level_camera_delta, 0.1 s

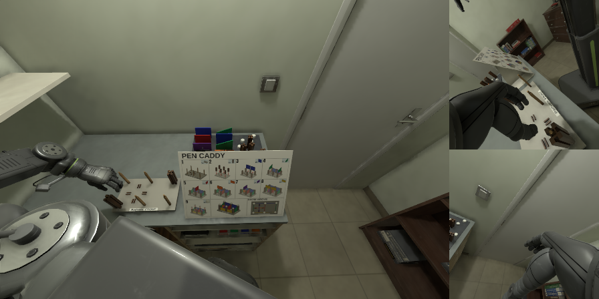R 433 111 254, 1 100 0, 39 0 92, 81, tips 13 -10 103, 18 89 104, 3 90 105, -11 90 102, -24 88 86. L -421 527 260, 1 100 -2, -100 1 -2, 36, tips 13 -15 104, 20 -64 105, 5 -63 105, -8 -34 55, -18 -33 50. Base. Head 23 49. Camera 678, 1 75 66, 100 -1 0

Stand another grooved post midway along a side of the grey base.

R515504499500500501500 L511495499500500501501t499500500i500500500m500500500l500500500 B513466474
